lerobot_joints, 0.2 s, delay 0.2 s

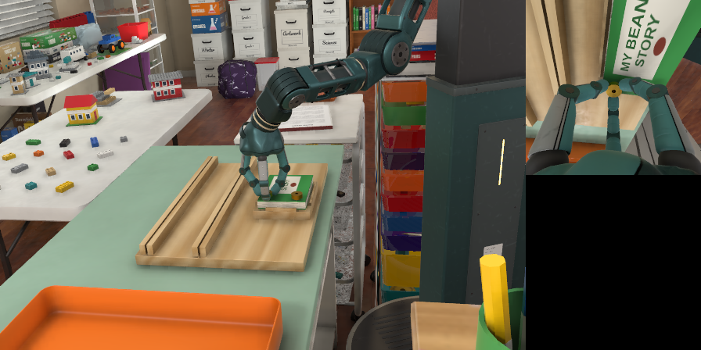R joints -111 26 66 -37 -76 -110, -30 467 842, -1 0 -100, -70 -71 0, 19, tips 0 -17 152, 16 9 152, -16 9 152. Torso joints 755. Base. Camera -1093 686 1340, 90 -18 -39, -23 -97 -8
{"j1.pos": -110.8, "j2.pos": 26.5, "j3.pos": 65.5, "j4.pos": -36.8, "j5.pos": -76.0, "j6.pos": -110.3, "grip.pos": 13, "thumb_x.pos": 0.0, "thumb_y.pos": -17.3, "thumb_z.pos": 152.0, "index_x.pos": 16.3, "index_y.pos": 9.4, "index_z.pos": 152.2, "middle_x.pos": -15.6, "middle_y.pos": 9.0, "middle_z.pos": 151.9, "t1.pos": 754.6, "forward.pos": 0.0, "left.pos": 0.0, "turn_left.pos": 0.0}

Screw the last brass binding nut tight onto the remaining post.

{"j1.pos": -111.0, "j2.pos": 42.1, "j3.pos": 36.7, "j4.pos": -36.4, "j5.pos": -95.4, "j6.pos": -65.4, "grip.pos": 3, "thumb_x.pos": 0.0, "thumb_y.pos": -13.1, "thumb_z.pos": 150.9, "index_x.pos": 11.3, "index_y.pos": 6.4, "index_z.pos": 150.0, "middle_x.pos": -10.5, "middle_y.pos": 5.9, "middle_z.pos": 149.9, "t1.pos": 754.5, "forward.pos": 0.0, "left.pos": 0.0, "turn_left.pos": 0.0}
